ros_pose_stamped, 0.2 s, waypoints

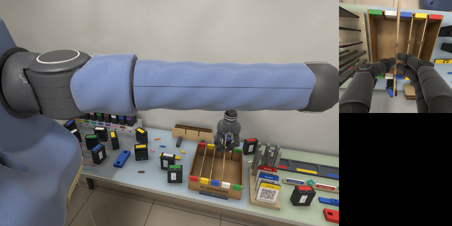R 492 -737 192, 0 1 -100, 23 97 1, 0, tips 0 -10 175, 15 11 178, -15 12 178. Base. Camera -378 -494 923, 86 4 -51, 4 -100 -1
pose: {position: {x: 0.4923, y: -0.7371, z: 0.1922}, orientation: {x: 0.118, y: 0.993, z: 0.004, w: 0.001}}
gripper: {position: 0.0000}
thumb: {thumb_x: 0.0000, thumb_y: -0.0102, thumb_z: 0.1754}
index: {index_x: 0.0152, index_y: 0.0114, index_z: 0.1782}
middle: {middle_x: -0.0152, middle_y: 0.0118, middle_z: 0.1780}
base: {forward: 0.0000, left: 0.0000, turn_left: 0.000}

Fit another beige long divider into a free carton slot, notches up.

pose: {position: {x: 0.4937, y: -0.7363, z: 0.1825}, orientation: {x: 0.122, y: 0.992, z: 0.008, w: 0.010}}
thumb: {thumb_x: 0.0000, thumb_y: -0.0036, thumb_z: 0.1725}
index: {index_x: 0.0152, index_y: 0.0038, index_z: 0.1754}
middle: {middle_x: -0.0152, middle_y: 0.0048, middle_z: 0.1754}
base: {forward: 0.0000, left: -0.0001, turn_left: 0.000}
